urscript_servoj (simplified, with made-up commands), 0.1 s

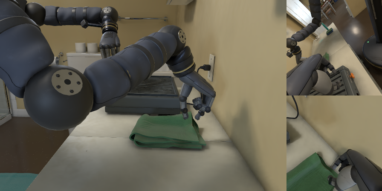R joints 20 41 -12 95 25 -82 44, 552 -409 77, -8 9 -99, 84 -52 -12, 9, tips 16 29 123, 16 64 124, 6 43 73, -10 40 65, -21 39 59. L joints 74 13 -77 64 110 -82 -85, 530 -22 162, 3 -7 -100, 64 76 -4, 11, tips 15 -28 124, 15 -66 126, 6 -43 74, -10 -41 66, -21 -39 59. Torso joints 723. Camera 53 -752 314, 64 71 -29, 74 -67 1
right: servoj([0.3461, 0.7166, -0.2082, 1.6605, 0.4330, -1.4369, 0.7682])
right: rq_move(230)
right: set_thumb([0.016, 0.029, 0.123])
right: set_index([0.016, 0.064, 0.124])
right: set_middle([0.006, 0.043, 0.073])
right: set_ring([-0.010, 0.040, 0.065])
right: set_little([-0.021, 0.039, 0.059])
left: servoj([1.2837, 0.2347, -1.3453, 1.1153, 1.9258, -1.4339, -1.4888])
left: rq_move(225)
left: set_thumb([0.015, -0.028, 0.124])
left: set_index([0.015, -0.066, 0.126])
left: set_middle([0.006, -0.043, 0.074])
left: set_ring([-0.010, -0.041, 0.066])
left: set_little([-0.021, -0.039, 0.059])
set_torso([0.723])

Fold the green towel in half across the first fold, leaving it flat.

right: servoj([0.4659, 0.6522, -0.2402, 1.5154, 0.4300, -1.5445, 0.8060])
right: rq_move(206)
right: set_thumb([0.015, 0.023, 0.124])
right: set_index([0.015, 0.071, 0.125])
right: set_middle([0.006, 0.043, 0.074])
right: set_ring([-0.010, 0.040, 0.067])
right: set_little([-0.021, 0.039, 0.060])
left: servoj([1.2834, 0.2344, -1.3450, 1.1141, 1.9265, -1.4344, -1.4896])
left: rq_move(224)
